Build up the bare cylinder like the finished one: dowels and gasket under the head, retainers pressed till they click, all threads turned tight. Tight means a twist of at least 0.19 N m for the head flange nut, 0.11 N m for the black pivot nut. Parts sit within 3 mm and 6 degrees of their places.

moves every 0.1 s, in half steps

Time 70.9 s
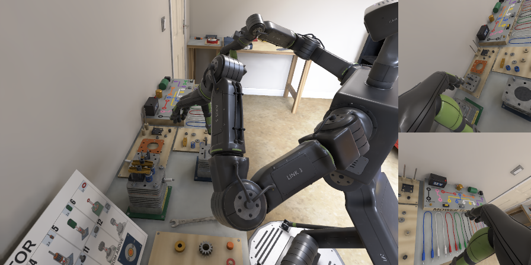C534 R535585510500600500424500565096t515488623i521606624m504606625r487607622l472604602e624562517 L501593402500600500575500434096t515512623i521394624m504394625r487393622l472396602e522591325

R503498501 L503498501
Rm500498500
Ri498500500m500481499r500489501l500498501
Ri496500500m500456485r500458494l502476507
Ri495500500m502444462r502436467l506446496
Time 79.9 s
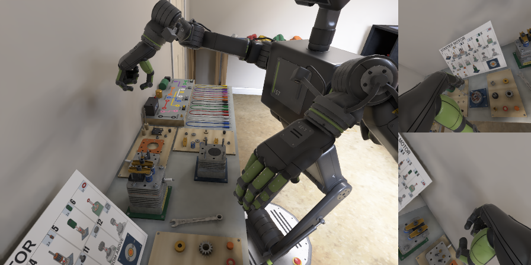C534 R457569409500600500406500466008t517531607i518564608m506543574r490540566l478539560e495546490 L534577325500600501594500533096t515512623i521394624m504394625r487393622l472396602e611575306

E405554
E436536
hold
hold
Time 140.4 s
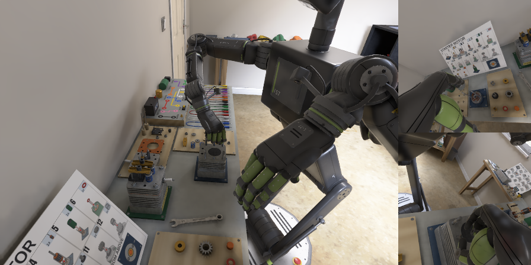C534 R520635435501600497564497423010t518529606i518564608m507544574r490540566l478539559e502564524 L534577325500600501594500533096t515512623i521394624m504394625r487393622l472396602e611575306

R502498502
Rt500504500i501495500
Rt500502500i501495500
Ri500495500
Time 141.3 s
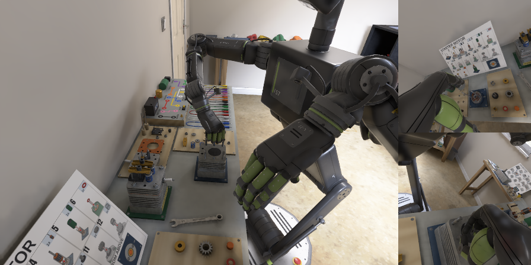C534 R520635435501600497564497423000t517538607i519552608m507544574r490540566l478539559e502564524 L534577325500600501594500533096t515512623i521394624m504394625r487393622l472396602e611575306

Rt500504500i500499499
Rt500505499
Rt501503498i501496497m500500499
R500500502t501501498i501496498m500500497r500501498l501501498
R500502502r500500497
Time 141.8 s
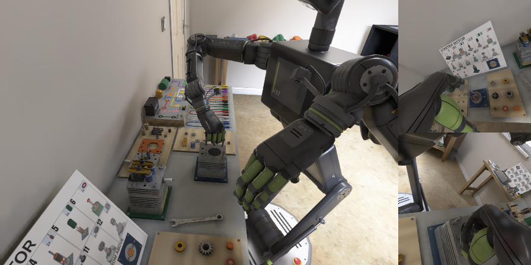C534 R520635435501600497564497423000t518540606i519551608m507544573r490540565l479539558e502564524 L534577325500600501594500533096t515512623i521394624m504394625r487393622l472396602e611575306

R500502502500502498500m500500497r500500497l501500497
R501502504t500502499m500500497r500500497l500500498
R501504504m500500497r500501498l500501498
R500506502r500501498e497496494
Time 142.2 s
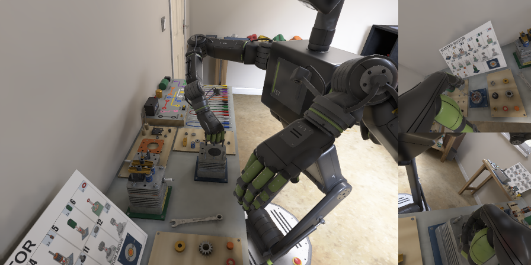C534 R519636435502600497563496423000t518539606i520551608m507544569r490541561l479540555e503564525 L534577325500600501594500533096t515512623i521394624m504394625r487393622l472396602e611575306

R500506502i500498499
R500506502i500499499
R502508502t500502499
R502512502t502512493i503490493
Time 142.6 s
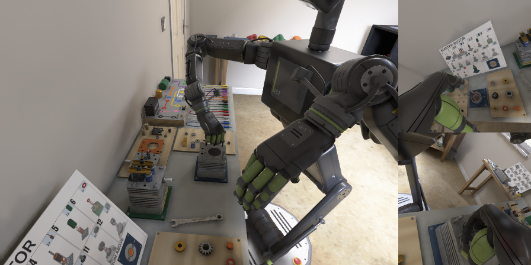C534 R520637435502600497563496423000t517540605i519551607m507544568r490541561l479540555e502564524 L534577325500600501594500533096t515512623i521394624m504394625r487393622l472396602e611575306

R503516504t504522485i505480485m500500499l500500499
R501516504t505527479i506476479m500500497r500501498l500500498
R501514504t505527480i506476480r500501497
Rm500500497l500501498
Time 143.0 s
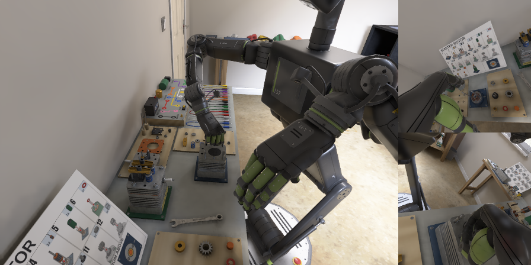C534 R519638435502600496563496422000t517541605i520551606m507544566r490542559l478541553e502564524 L534577325500600501594500533096t515512623i521394624m504394625r487393622l472396602e611575306

R503514506t505526480m500500497r500501497l500501498
Rm500501498
Rm500501498
R503516506
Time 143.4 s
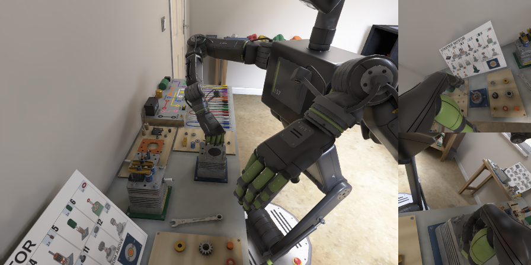C534 R519638435502600496563496422000t517541605i520551606m507545563r490543556l478541551e502565524 L534577325500600501594500533096t515512623i521394624m504394625r487393622l472396602e611575306

R503518508l500500499
R503520508
R503522508
R503524508
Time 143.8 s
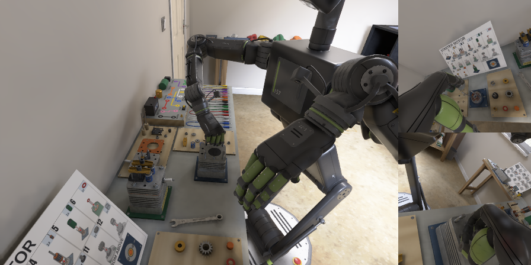C534 R519638435501600496563496422000t517541605i520551606m507545563r490543556l478541551e502565524 L534577325500600501594500533096t515512623i521394624m504394625r487393622l472396602e611575306

R503526508
R503528508
R503530510
hold
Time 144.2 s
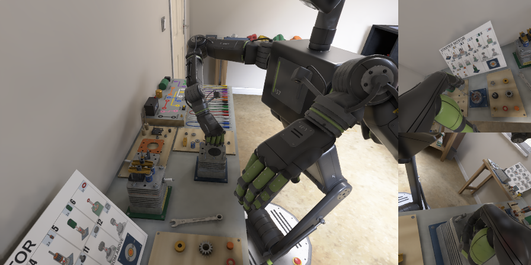C534 R519639435501600496563496422000t517541604i520551606m507545563r490543556l478541551e502565524 L534577325500600501594500533096t515512623i521394624m504394625r487393622l472396602e611575306

R503526508
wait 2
Rt504523483i505478483m500500501l500500501
Rt502512493i502490493m500499505r500499502l501498502
Rt500497500i499505500m499499509r500498507l501498505
Rt500491502i498511502m499500506r500498509l501498508
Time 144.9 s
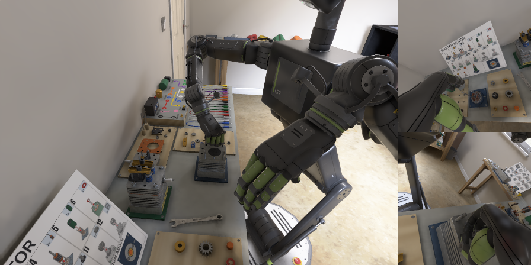C534 R519640435501600496563496422000t518541603i520552604m507544567r490541559l478540553e502566524 L534577325500600501594500533096t515512623i521394624m504394625r487393622l472396602e611575306

Rm500500503
Rt500489506i498509505m500500502r500500504
Rt501489507i498509506m500500502
Rt501489507i498510507m500500502
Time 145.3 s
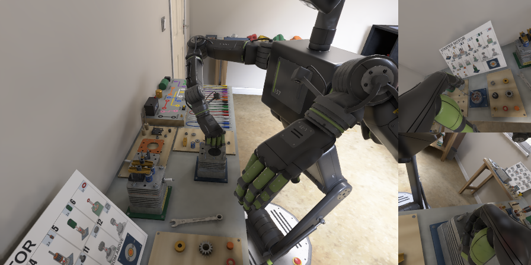C534 R520641435501600496563496423000t517537600i518561607m506544572r490541566l479539559e502566524 L534577325500600501594500533096t515512623i521394624m504394625r487393622l472396602e611575306

Rt501488508i500502501m500500502
Rt501488509i500499500
R503504506t501492506i500498500m500500502
R503486508t500499503
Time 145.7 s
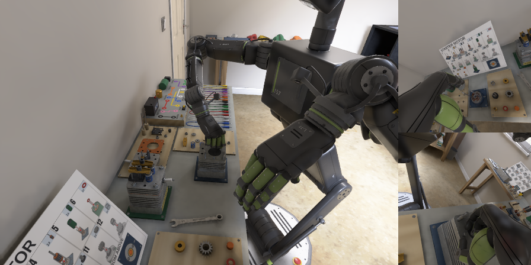C534 R520641435502600497563497423009t518529606i518563608m506544574r490541566l479539559e502566524 L534577325500600501594500533096t515512623i521394624m504394625r487393622l472396602e611575306

R501472506t500507497i501493496m500500499r500500499l500500499
R501460504t501518491i503485492m500500497r500500497l500500497
R502466502t500502499i500501501m500500501r499500500l500500501
Ri499506503m500500502l500500501
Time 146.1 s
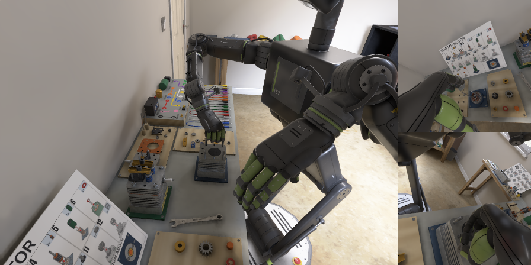C534 R520634436502600497563496423000t518539603i520553604m506544572r490541564l479539558e503563526 L534577325500600501594500533096t515512623i521394624m504394625r487393622l472396602e611575306

Rm500500502r500500502
hold
hold
hold
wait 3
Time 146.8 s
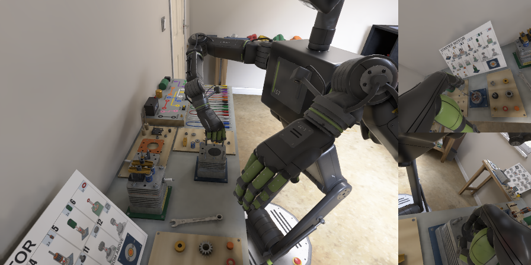C534 R520634436502600497563496423006t518532607i518562607m506544574r490541566l478539559e503563526 L534577325500600501594500533096t515512623i521394624m504394625r487393622l472396602e611575306

R501482504t499489501i498512500
R495466505500506500500t498486501i498514500e505476507
R475464509500524500500t498487501e516478526
R454474518500542500500t499494499e526484541 Le496500501
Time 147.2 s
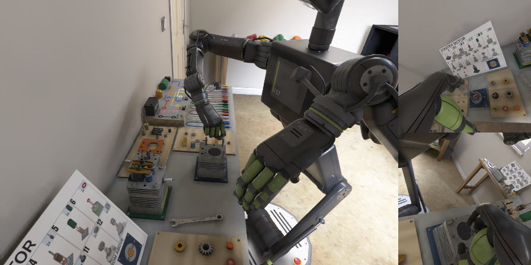C534 R517629437501600497557497418025t516519608i516575608m506544574r490541566l478539559e505560528 L534577325500600501594500533096t515512623i521394624m504394625r487393622l472396602e611575306

R437494526500554500500e528490541
R425510526500564500500 Le504498499
R421524528500568500500
R421522528500568500500
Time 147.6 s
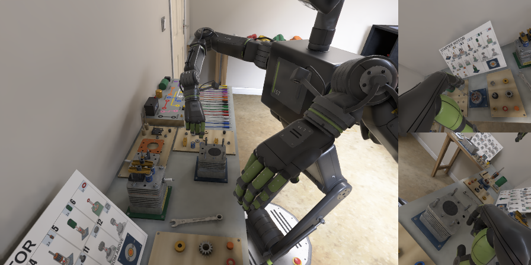C534 R501631442501600497515497401027t516517607i516576608m506544574r490541566l478539559e511559537 L534577326500600501594500533096t515512623i521394624m504394625r487393622l472396602e611575306

R423518526500566502500e512494513
R425520526500566502500e507496509
R423520526500568502500e503504504
R423520528500568500500
